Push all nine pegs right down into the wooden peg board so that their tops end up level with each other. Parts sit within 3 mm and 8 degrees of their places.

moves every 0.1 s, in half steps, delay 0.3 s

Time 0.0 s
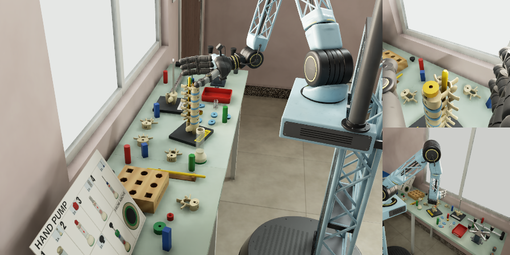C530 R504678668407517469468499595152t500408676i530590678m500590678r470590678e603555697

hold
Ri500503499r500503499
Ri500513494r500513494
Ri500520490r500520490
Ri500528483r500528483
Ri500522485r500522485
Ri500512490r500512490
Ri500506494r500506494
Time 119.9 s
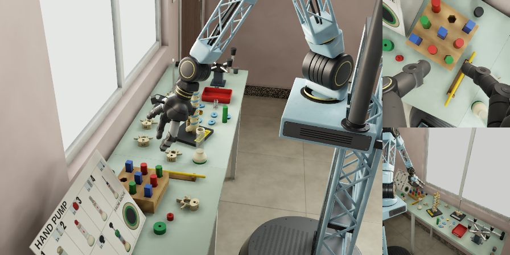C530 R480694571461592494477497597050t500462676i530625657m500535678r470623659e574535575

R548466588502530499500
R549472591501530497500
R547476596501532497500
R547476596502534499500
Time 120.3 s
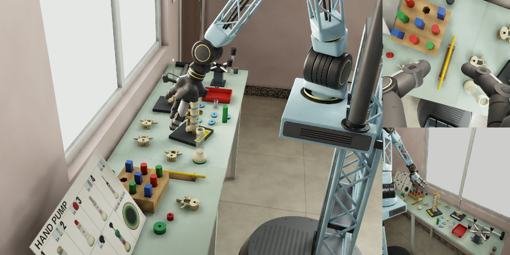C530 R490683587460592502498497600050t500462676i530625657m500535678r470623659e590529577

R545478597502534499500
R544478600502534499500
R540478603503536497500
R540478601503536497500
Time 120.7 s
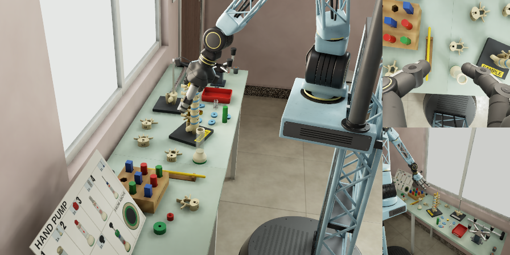C530 R500676607462592510520497598050t500462676i530625657m500535678r470623659e600526578

R535478600504536499500
R535480604502536499500
R533482605502536499500
R531484606502534499500
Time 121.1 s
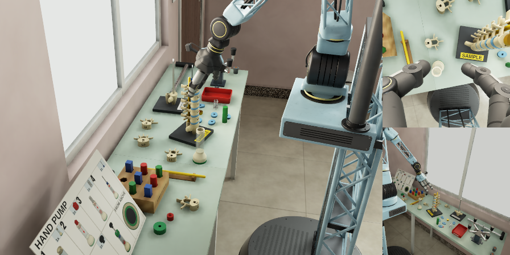C530 R509672628466592520544497590050t500462676i530625657m500535678r470623659e604526576

R531488606504534499500
R532494603504534499500e441520485
R532502595502532499500e436518497
R531512587501528497500e437514513
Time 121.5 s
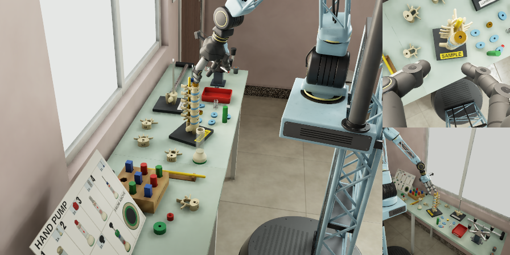C530 R517668650472592527565498576050t500462676i530625657m500535678r470623659e601527574

R531518580501526497500e433518514
R530528570502524499500e426526506
R531536559502522499500e420532504
R532544555502522499500e416536507
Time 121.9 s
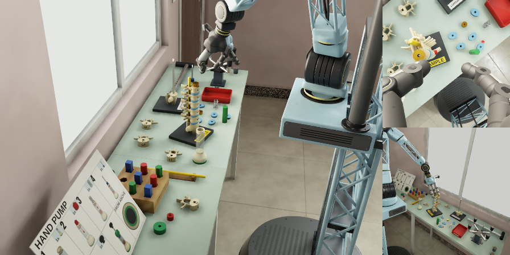C530 R524668670480592533581497559050t500462676i530625657m500535678r470623659e589529575

R534554550502524499500e412538515
R536562543502524499500e410544520
R537572537500524500500e403552524
R535584533500524500500e394566524
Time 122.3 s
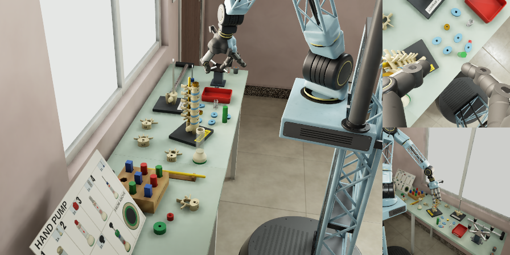C530 R531675684486592536590496544050t500462676i530625657m500535678r470623659e573535578

R532592530500524500500e397570534
R528596523500524500500e410564549
R524598516500522500500e417566551
R518598511500520500500e416578539
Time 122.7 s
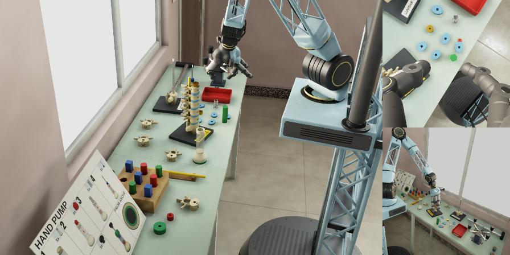C530 R538691692493592538596496527050t500462676i530625657m500535678r470623659e552547583

R510586505500516500500e427574529
R505564503500510500500e446562515
R504538501e467542502
R502516499501502502500e485520498
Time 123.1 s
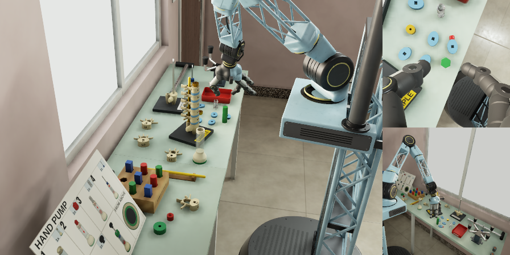C530 R544712696500592539599496511050t500462676i530625657m500535678r470623659e532562593

Re497504499
R500498500500500500500
hold
hold
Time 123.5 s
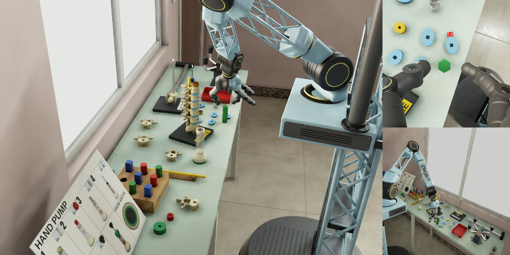C530 R545722697501592539600496506050t500462676i530625657m500535678r470623659e524572595

R498508501t500503500m500497500r500502498
R498520501t500506500m500493500
R498528501t500509500m500490500
R500530500t500511500m500489500
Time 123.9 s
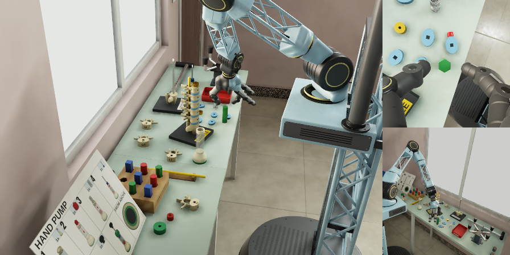C530 R545722697502592539600496506050t500462676i530625657m500535678r470623659e525572595

R500528500t500511500m500489500
R500524500t500511500m500495500
R500514500t500504500m500495500
R500506500m500499500
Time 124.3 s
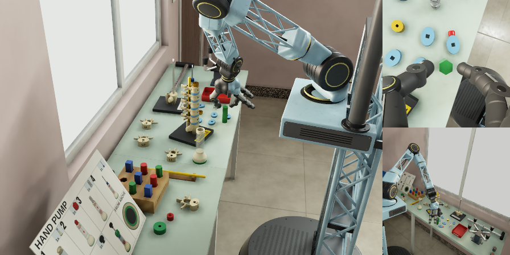C530 R544727697502592539600496506033t500470676i530625657m500526678r470622659e520579594

Rt500506498i500497502m500486495r500501499
Rt500515494i500493506m500474489r500497502
Rt500521491i500493506m500468484r500494505
Rt500520491i500492506m500471486r500492506
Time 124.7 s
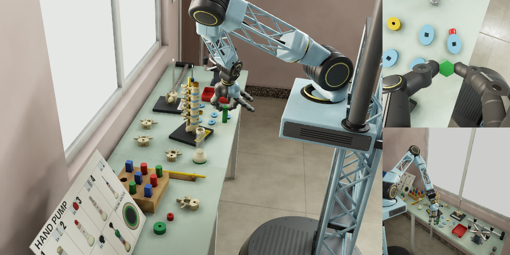C530 R544730697502592539600496506021t500477676i530625657m500521678r470622659e517583593

R500498500t500519492i500492506m500472487r500494504
R500486500i500492506r500496503
R498468501500498500500i500492505r500499501
R496442499500494500500i500492505e545428503
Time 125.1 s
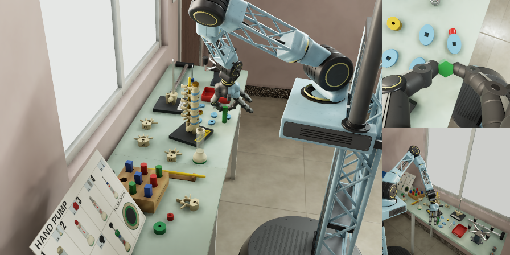C530 R544731697501592539600496506017t500478675i530617663m500518677r470614666e517584593

R492420500500488500500i500492505e562410497
R481404500500482500500i500492505e568416475
R470398499500478500500e575420466
R457400497500474500500e577426465
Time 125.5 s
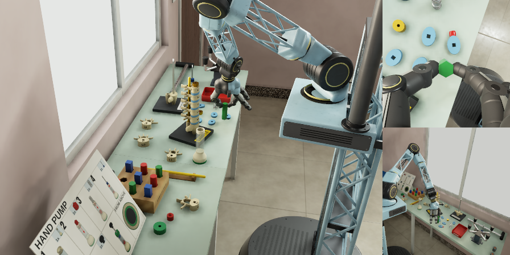C530 R544724697501592539600496508017t500478675i530607670m500518677r470608670e522575594

R447404498500472500500e574436469
R432412496500470500500e564450472
R419422494500470500500
R411432490500468500500
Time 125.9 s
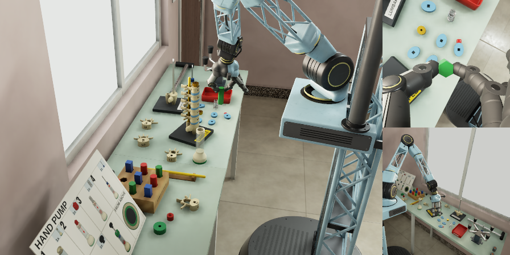C530 R537703696494592538597496524017t500478675i530600675m500518677r470609670e538557588

R406442487500466500500
R403450484501466502500
R400456481501466502500
R399462473501464502500e509494495
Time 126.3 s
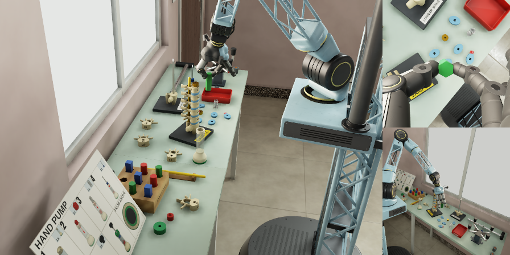C530 R521686695486592536589496545017t500478675i530599675m500518677r470609670e549550581

R402466461500464500500e509494495
R408470447501462502500e518488497
R415474436501462502500e524484497
R428480424499462503500e529480497
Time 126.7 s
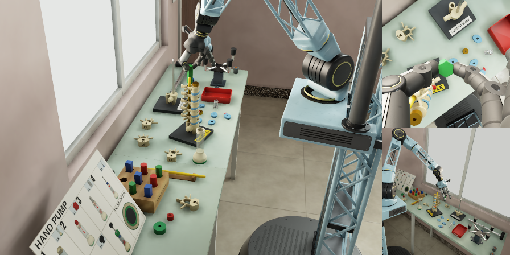C530 R500676690478592532575496566017t500478675i530599675m500518677r470609670e552548579

R439488410498462501500
R449494403499462503500
R456498399499460503500
R462500399500460500500e532482496
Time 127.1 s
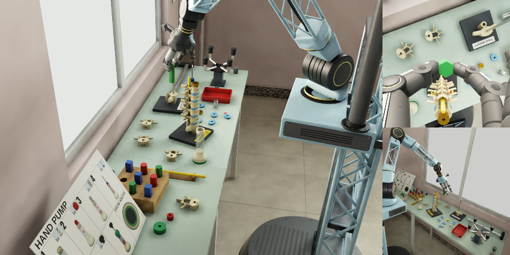C530 R482671677470592524554495584017t500478675i530599675m500518677r470609670e556546577

R464502396500462500500e527488492
R463504394498462501500e522488497
R465502396498462501500e519488500
R466504397498462501500e515492500
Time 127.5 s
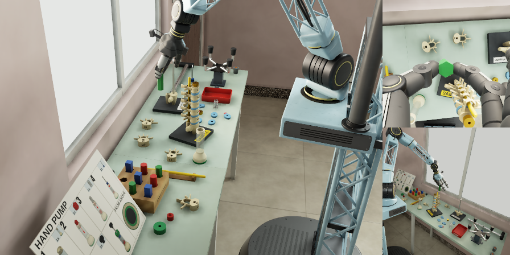C530 R472670656464592515528495596017t500478675i530599675m500518677r470609670e563541576

R467506395498462501500e510496497
R467510395498464501500e503500495
R468510397499464503500e498502492
R467514395498464501500e493506490
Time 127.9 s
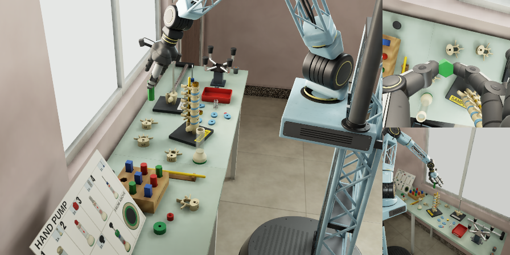C530 R464671633462592504500495600017t500478675i530599675m500518677r470609670e567540575

R467516395500466500500e488512489
R468522397500468500500e483516486
R470526398498468501500e478520484
R471532400498468501500e474524483
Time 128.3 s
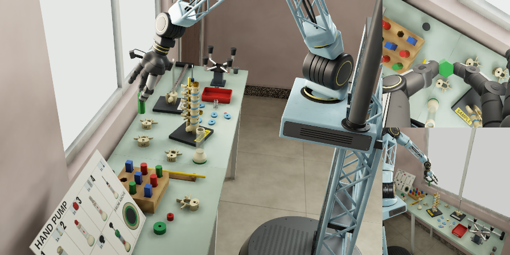C530 R457674610462592494473496596017t500478675i530599675m500518677r470609670e566541572

R470540403498470501500e467530483
R471552408498472501500e461536483
R474564418498474501500e455540483
R480578435499476503500e448544489
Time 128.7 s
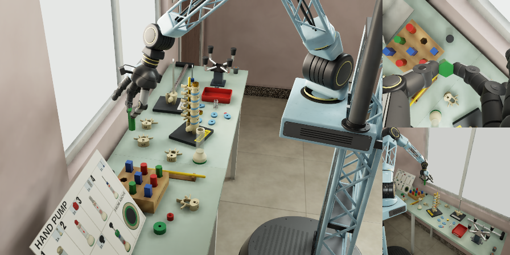C530 R450680588465592485451495587017t500478675i530599675m500518677r470609670e562545568

R483582453499478503500
R492570475498486501500
R496550493498494501500
R500526500
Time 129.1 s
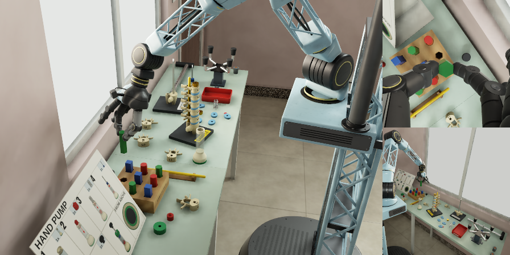C530 R444693570468592478435496576017t500478675i530599675m500518677r470609670e553554564

hold
R503500501500500500500
hold
R501502502
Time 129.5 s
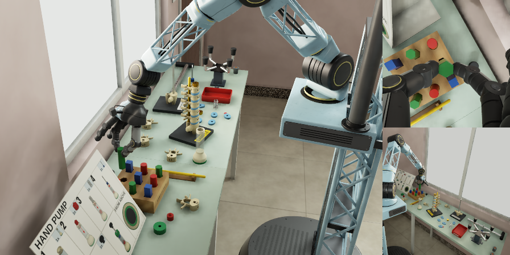C530 R443704566470592475430496571017t500478675i530599675m500518677r470609670e546559564

R500516500
R502534499502500499500
R502548499e481526491
R502550499
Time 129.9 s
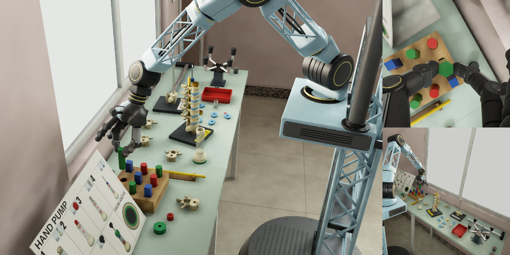C530 R443705566470592475430496571017t500478675i530599675m500518677r470609670e546559565

R502540499
R501526502
R500518500
R500520500
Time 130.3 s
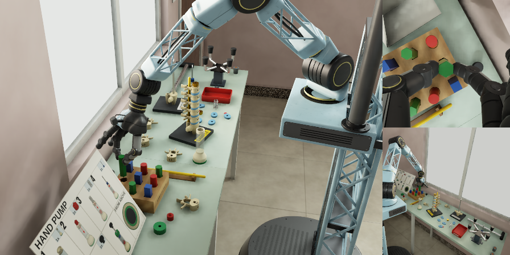C530 R444714566470592476430496571017t500478675i530599675m500518677r470609670e542564564

R500530500
R501538502
R501542502
R500540500e482524495
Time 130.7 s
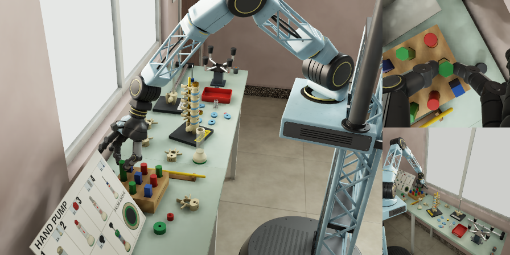C530 R444719566470592476430496571017t500478675i530599675m500518677r470609670e539567564

R502532499
R500524500
R500514500
hold
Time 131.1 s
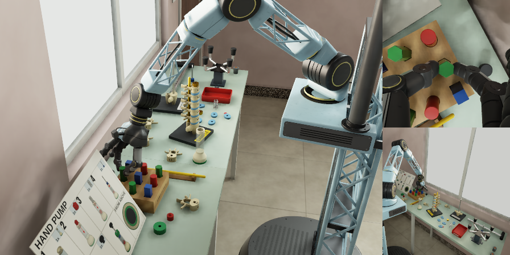C530 R444726566470592476430496571016t500478675i530599675m500518677r470609670e535571565

hold
R501504502502500499500t500514495m500478491r500499500
R501500502t500505499m500492498r500499500
R501490502t500499500m500500501r500501500
